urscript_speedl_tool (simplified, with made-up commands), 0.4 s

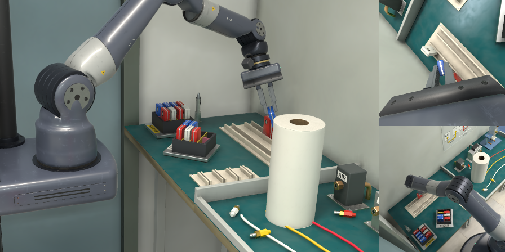R 249 556 1696, 28 90 -32, -94 33 9, 15. Base. Camera 677, 1 34 94, 100 -3 0

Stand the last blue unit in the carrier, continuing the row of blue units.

speedl(in_tool([0.023, 0.048, -0.015, -0.12, -0.49, 1.47]), a=5)
rq_move(228)
set_base([0.000, 0.000, 0.000])
